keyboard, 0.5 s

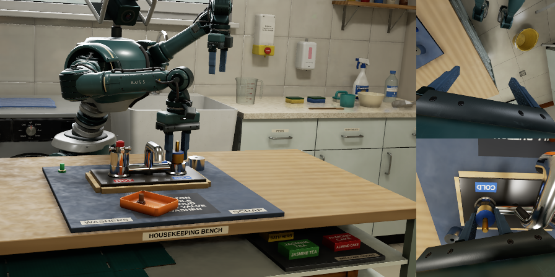R -63 377 1573, 0 100 1, -80 0 -59, 37. L 42 181 2053, 0 100 0, 31 0 95, 110. Base. Camera 458, 1 20 98, 100 -6 0

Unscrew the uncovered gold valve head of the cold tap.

R> a1 s1 e6 z15
